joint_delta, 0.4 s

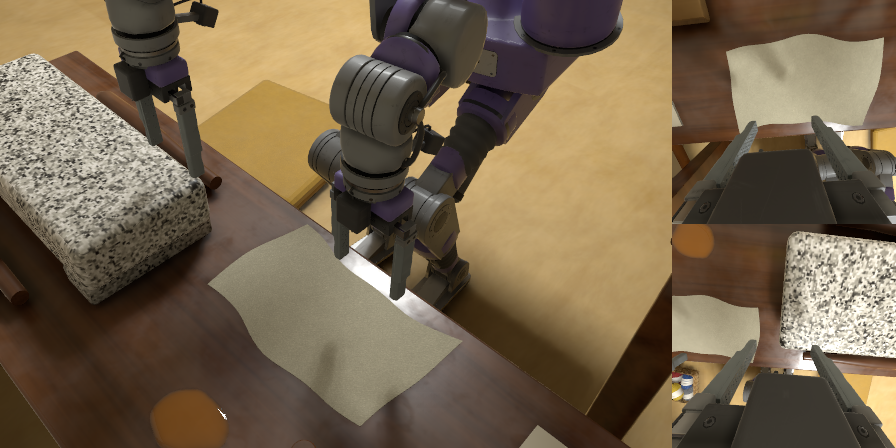R joints -16 35 106 -3 78 16, 533 -9 173, 0 0 -100, 0 -100 0, 80. L joints 9 30 127 2 78 -9, 455 257 99, 0 0 -100, 0 -100 0, 80. Torso joints 129. Camera 823 565 657, -50 -49 -71, -70 71 0

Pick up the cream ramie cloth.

L453605531492498547500
